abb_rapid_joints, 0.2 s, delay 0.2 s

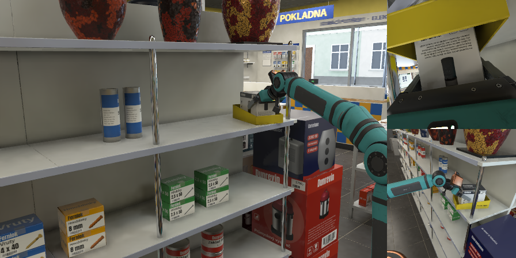R joints 64 -2 76 0 47 0, 381 -661 1310, 37 -77 -52, 90 44 -1, 110. Camera 517 920 1510, 11 -97 -19, -99 -11 -2
MoveAbsJ [64.2,-1.8,75.9,-0.1,47.2,-0.3], vmax, fine, tool0;
g_MoveTo 109.8;

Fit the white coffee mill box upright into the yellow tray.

MoveAbsJ [64.1,-4.2,77.8,-0.1,47.7,-0.3], vmax, fine, tool0;
